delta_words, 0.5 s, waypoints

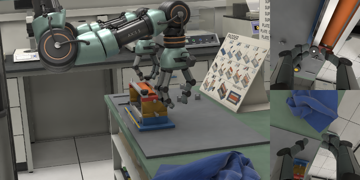R 97 316 1193, 0 100 0, -84 0 -55, 36, tips 0 -27 145, 12 26 147, -12 26 147. L 29 359 1757, 0 100 0, -87 0 -49, 31, tips 0 24 145, 12 -24 147, -12 -24 147. Base. Camera 1332, -1 23 97, 100 5 0

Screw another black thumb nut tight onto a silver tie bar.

R right 0t500501500i500500500m500500500 L right 2 near 1 ccw 46 close 1t500500500i500501500m500501500 B500500500
